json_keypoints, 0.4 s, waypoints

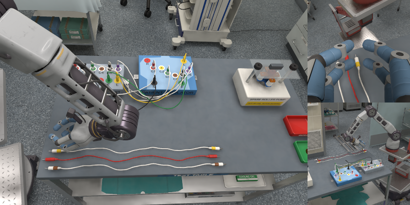R 571 -209 108, -77 35 -52, 49 86 -14, 13, tips 18 -15 147, 18 14 146, -18 15 147, -18 -15 146. Base. Camera 705 -570 767, 25 49 -84, 93 -35 8
{"arm": {"points": [663.7, -251.5, 170.5, 562.7, -223.1, 109.9, 578.8, -194.7, 105.3], "thumb": [18.4, -14.7, 146.6], "index": [18.4, 14.3, 146.4], "middle": [-18.4, 15.0, 146.7], "ring": [-18.4, -14.9, 146.3]}, "base": [0.0, 0.0, 0.000]}

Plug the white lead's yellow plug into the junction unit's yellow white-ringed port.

{"arm": {"points": [655.3, -278.6, 95.9, 551.2, -236.9, 50.1, 568.1, -208.1, 50.1], "thumb": [18.4, -14.3, 146.7], "index": [18.4, 14.2, 146.4], "middle": [-18.4, 15.3, 146.7], "ring": [-18.4, -14.8, 146.4]}}
